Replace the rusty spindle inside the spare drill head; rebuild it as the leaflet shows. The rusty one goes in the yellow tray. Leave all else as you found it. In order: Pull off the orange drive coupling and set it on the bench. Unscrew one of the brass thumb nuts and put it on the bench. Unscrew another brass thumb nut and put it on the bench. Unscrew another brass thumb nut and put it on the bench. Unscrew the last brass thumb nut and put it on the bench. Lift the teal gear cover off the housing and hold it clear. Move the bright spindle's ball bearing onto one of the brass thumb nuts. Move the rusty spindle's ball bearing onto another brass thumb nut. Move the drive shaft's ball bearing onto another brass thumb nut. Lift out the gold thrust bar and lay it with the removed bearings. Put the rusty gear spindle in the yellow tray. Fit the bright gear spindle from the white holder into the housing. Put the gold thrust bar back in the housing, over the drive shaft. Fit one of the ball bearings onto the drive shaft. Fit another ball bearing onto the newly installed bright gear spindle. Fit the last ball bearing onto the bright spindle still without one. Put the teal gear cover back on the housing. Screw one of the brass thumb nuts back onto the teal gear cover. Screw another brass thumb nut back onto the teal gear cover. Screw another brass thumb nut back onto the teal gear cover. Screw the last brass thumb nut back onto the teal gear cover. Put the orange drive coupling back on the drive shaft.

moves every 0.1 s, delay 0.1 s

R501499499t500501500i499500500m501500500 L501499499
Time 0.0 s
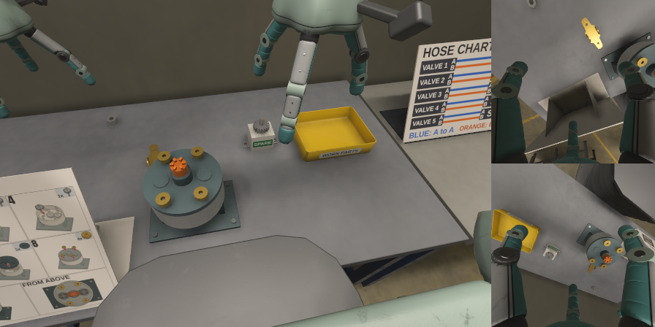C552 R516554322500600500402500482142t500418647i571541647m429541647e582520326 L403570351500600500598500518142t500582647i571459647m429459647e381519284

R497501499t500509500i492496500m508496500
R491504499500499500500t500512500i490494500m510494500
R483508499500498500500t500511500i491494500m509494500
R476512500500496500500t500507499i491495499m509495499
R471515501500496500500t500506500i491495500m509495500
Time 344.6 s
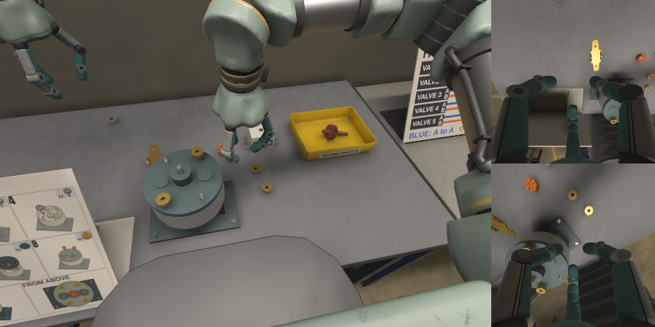C552 R500599336499600500564500424037t500474646i523513646m477514646e572536334 L405575360500600500576500565059t500537647i533481647m468481647e387523292

R529569517501465499500
R518572510500469500500
R511569505500476500500
R505558501500484500500
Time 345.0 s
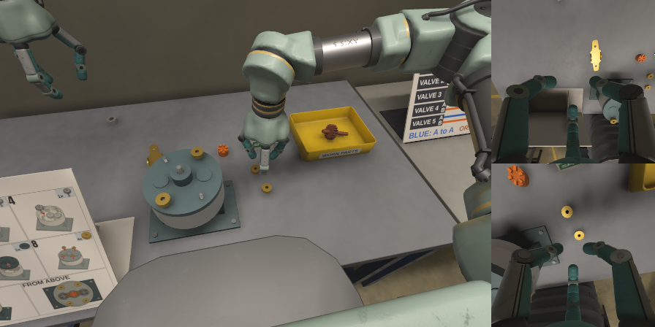C552 R509621342500600500588500453037t500474646i523513646m477514646e578548335 L405575360500600500576500565059t500537647i533481647m468481647e387523292

R503543500
R501525499
hold
hold
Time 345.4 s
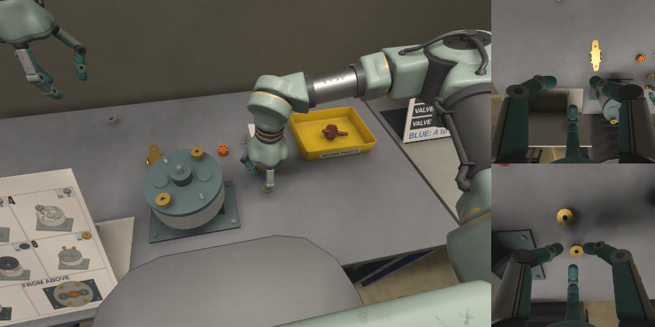C552 R510634343500600500593500462037t500474646i523513646m477514646e577555335 L405575360500600500576500565059t500537647i533481647m468481647e387523291

hold
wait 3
R499498499
hold
hold
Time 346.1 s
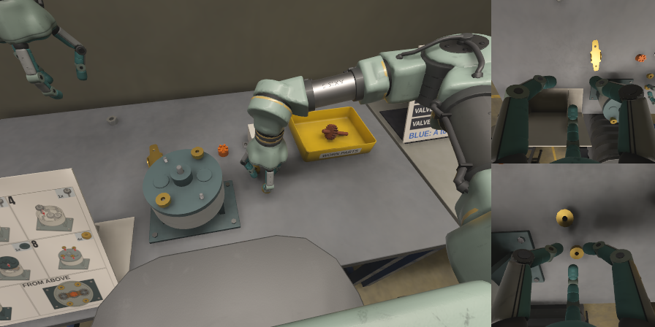C552 R510635342500600500593500462037t500474646i523513646m477514646e577555335 L405575360500600500576500565059t500537647i533481647m468481647e387523292

hold
hold
R505501494
R509504490
R510511489
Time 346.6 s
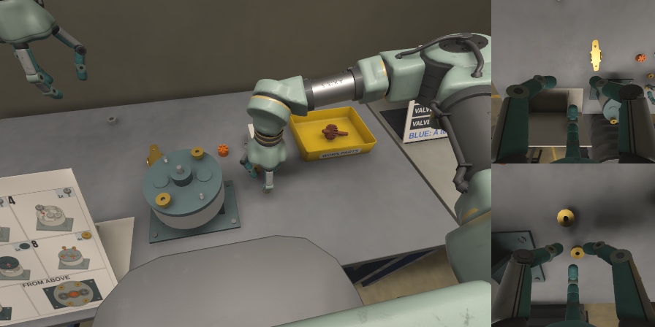C552 R510635342500600500592500462037t500474646i523513646m477514646e578556335 L405575360500600500576500565059t500537647i533481647m468481647e387523292

R507517493
R504521496
R501520498
R500514499
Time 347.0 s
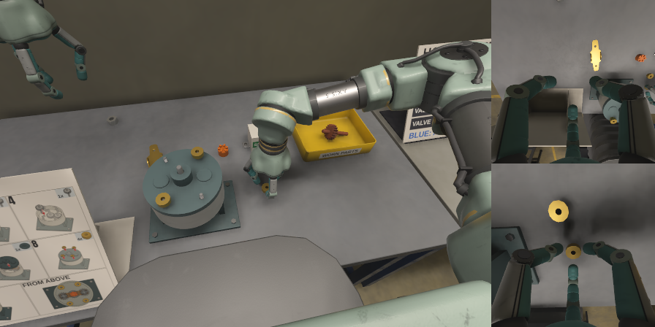C552 R512640340500600500592500462037t500474646i523513646m477514646e579560334 L405575360500600500576500565059t500537647i533481647m468481647e387523292

hold
hold
hold
hold
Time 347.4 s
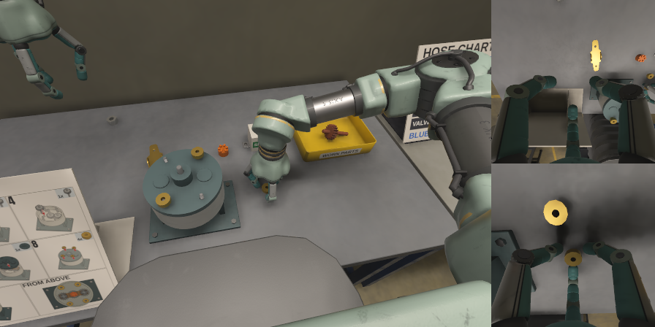C552 R512643340500600500592500462037t500474646i523513646m477514646e578561334 L405575360500600500576500565059t500537647i533481647m468481647e387523292

Rt500504500i496498500m506496500
Rm508495500
Rt500505500i496498500m504498500
Rt500505500i496498500m504498500
Rt500504500i496498500
